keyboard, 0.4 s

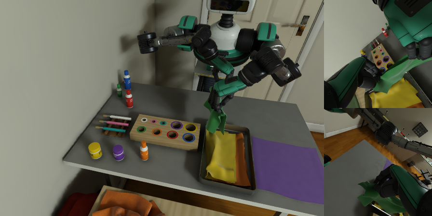R 250 445 737, -1 100 0, 98 1 -22, 0, tips 16 43 122, 21 56 125, 4 52 124, -12 50 122, -28 52 109. L 215 443 581, 1 100 0, 98 -1 -22, 0, tips 12 -48 121, 20 -55 126, 4 -57 126, -13 -49 121, -28 -51 110. Base. Camera 630, 1 61 79, 100 -1 0

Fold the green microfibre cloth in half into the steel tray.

B 38 3 0.1
